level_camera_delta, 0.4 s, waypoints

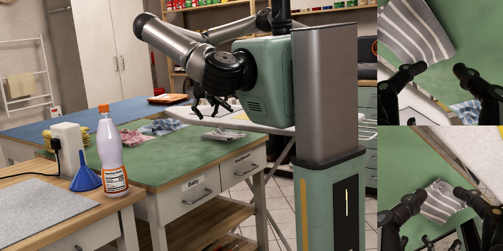R 99 359 1860, 5 99 -14, 100 -4 9, 34, tips 0 -26 145, 23 99 133, 0 25 147, -23 102 129. L 40 376 1692, 4 98 17, -99 6 -11, 34, tips 0 26 145, 23 -102 129, 0 -25 147, -23 -103 129. Base. Camera 1347, -2 24 97, 99 10 0

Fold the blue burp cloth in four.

R471492525501552503501t500500500i500504496m500500500r500501499 L385516569501545504501t500500500i500500500m500500500r500500500 B500500500
